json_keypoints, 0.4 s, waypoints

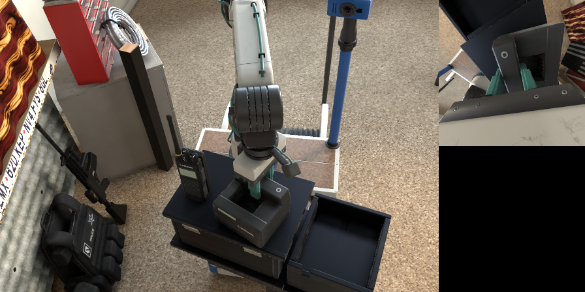R 657 71 1251, -1 -1 -100, 90 -44 -1, 34. Camera 1169 170 1952, -64 -22 -73, -22 97 -11
{"arm": {"points": [658.4, 71.5, 1370.6, 633.1, 82.8, 1250.7, 681.6, 58.8, 1250.4]}}

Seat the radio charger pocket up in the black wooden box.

{"arm": {"points": [658.5, 72.0, 1381.0, 648.5, 75.8, 1261.1, 666.4, 66.8, 1261.0]}}
